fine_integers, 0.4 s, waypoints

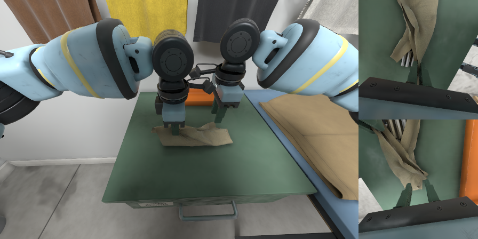R 531 -123 884, 0 1 -100, 100 3 0, 34. L 477 11 873, 1 -1 -100, -100 -1 -1, 7. Base. Head 0 45. Camera 242 0 1152, 71 0 -71, 0 -100 0
53056,-12314,88394,-21883,-22487,-52,3356,47671,1084,87329,-22343,22072,-193,694,0,0,0,-16,7855

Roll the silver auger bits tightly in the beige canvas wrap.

52117,-13416,90343,-21925,-22527,28,3356,47680,1092,87315,-22342,22069,-191,672,1,0,0,-32,7828
